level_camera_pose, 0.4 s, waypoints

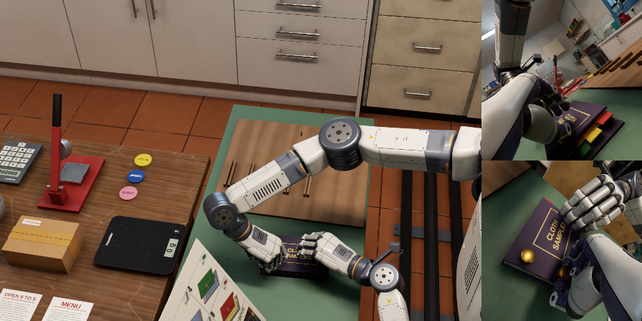R 16 1280 918, 0 100 0, 98 0 -22, 7, tips 17 30 106, 18 62 108, 7 43 73, -10 41 65, -21 39 59. L 126 1255 935, -56 71 43, 56 70 -44, 14, tips 15 -33 123, 21 -62 126, 4 -62 125, -12 -63 122, -28 -65 109. Base. Camera 1304, -3 71 71, 100 4 0
R504820480500600500598500478007t500500500i500500500m500500500r500500500l500500500 L532814484444571543556570456014t500500500i500500500m500500500r500500500l500500500 B500500500

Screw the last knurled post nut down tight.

R503820480500600500568500427000t501509497i502491496m500500496r500500496l501501496 L531817484444572541557569456043t498529502r500499500
